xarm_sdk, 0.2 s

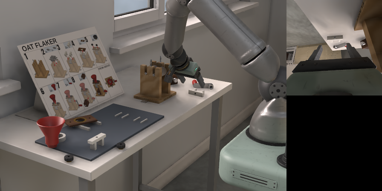R 472 -297 68, -6 -67 -74, 100 -9 0, 81. Camera -352 1343 647, 51 -79 -33, -84 -55 1
arm.set_servo_cartesian([472.3, -296.7, 67.9, 180.0, 42.2, 85.0])
arm.set_gripper_position(628)

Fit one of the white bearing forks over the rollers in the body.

arm.set_servo_cartesian([476.5, -289.9, 53.9, 179.6, 44.7, 84.4])
